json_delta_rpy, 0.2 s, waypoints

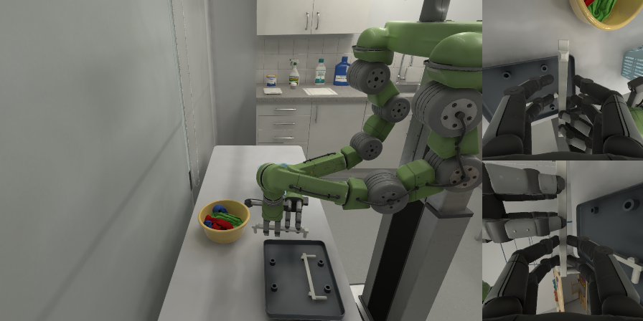R 381 54 166, 23 92 -31, -8 -30 -95, 5, tips 18 -9 145, 18 11 146, -18 11 146, -18 -10 146. L 449 47 172, -8 -30 -95, -23 -92 31, 27, tips 18 22 146, 18 -22 147, -18 -22 147, -18 22 147. Base. Camera 593 808 821, -5 -89 -45, -100 6 -2

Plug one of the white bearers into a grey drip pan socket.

{"right": {"position": {"x": -0.2, "y": 0.1, "z": 0.8}, "rotation": {"roll": -0.1, "pitch": -0.2, "yaw": 0.0}, "grip": 0.00, "thumb": {"thumb_x": 0.0, "thumb_y": 34.0, "thumb_z": -23.0}, "index": {"index_x": 0.0, "index_y": -48.0, "index_z": -40.1}, "middle": {"middle_x": 0.0, "middle_y": -47.8, "middle_z": -40.8}, "ring": {"ring_x": 0.0, "ring_y": 46.2, "ring_z": -39.7}}, "left": {"position": {"x": -0.8, "y": -1.4, "z": -4.9}, "rotation": {"roll": 0.0, "pitch": -0.3, "yaw": -0.5}, "grip": 0.20, "thumb": {"thumb_x": 0.0, "thumb_y": -2.5, "thumb_z": 0.0}, "index": {"index_x": 0.0, "index_y": 2.9, "index_z": 0.0}, "middle": {"middle_x": 0.0, "middle_y": 2.9, "middle_z": 0.0}, "ring": {"ring_x": 0.0, "ring_y": -2.9, "ring_z": 0.0}}, "base": {"forward": -0.2, "left": -0.1, "turn_left": 0.0}}
